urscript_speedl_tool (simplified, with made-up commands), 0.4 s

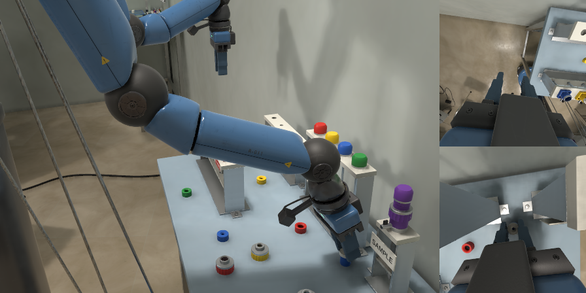R 227 546 667, 33 94 10, 29 0 -96, 24. L -11 358 1336, 0 100 -1, 17 -1 -98, 40. Base. Camera 584, -2 43 90, 100 4 0

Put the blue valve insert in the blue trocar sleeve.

right: speedl(in_tool([0.010, -0.046, -0.065, 0.04, 0.00, -0.12]), a=5)
right: rq_move(254)
left: speedl(in_tool([0.000, 0.000, 0.000, 0.00, 0.00, 0.00]), a=5)
left: rq_move(146)
set_base([0.000, 0.000, 0.000])
